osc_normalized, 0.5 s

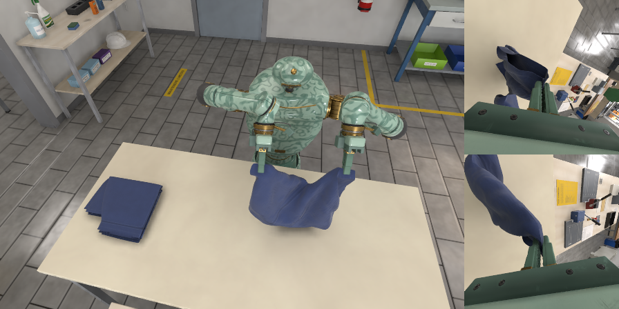R 620 -97 384, 56 1 -83, 83 8 56, 6. L 595 182 385, 54 2 -84, 84 7 54, 3. Base. Camera 1198 -98 1106, -65 -11 -75, -13 99 -3

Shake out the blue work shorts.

[0.067, 0.014, 0.514, 0.033, -0.375, -0.027, 0.92, 0.188, 0.078, 0.505, 0.041, -0.370, -0.048, 0.99, 0.000, 0.000, 0.000]
